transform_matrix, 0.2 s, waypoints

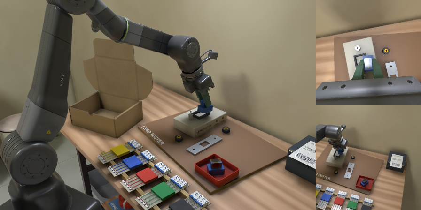R 583 -268 118, 36 -17 -92, -44 -90 -1, 19. Camera -302 -662 573, 75 50 -43, 54 -84 -5
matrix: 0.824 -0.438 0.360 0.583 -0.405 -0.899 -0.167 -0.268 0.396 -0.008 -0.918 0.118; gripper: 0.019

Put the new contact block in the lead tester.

matrix: 0.855 -0.325 0.404 0.592 -0.294 -0.946 -0.137 -0.246 0.427 -0.002 -0.904 0.105; gripper: 0.013
